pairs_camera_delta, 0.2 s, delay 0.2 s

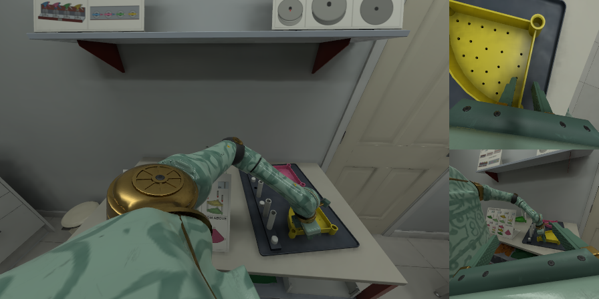R 345 276 41, -40 -42 81, 90 -36 26, 110. L 328 329 601, 33 78 53, 8 54 -84, 32. Base. Head 66 32. Camera 639, 0 -85 -53

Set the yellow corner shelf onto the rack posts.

R: position x=+0 y=+0 z=+0 | L: position x=-1 y=+1 z=+1 rotation rx=+0.1 ry=+0.0 rz=-0.1 grip=-32 | base forward=+0 left=+0 turn_left=+0.0 | head pan=-0.2 tilt=+0.1
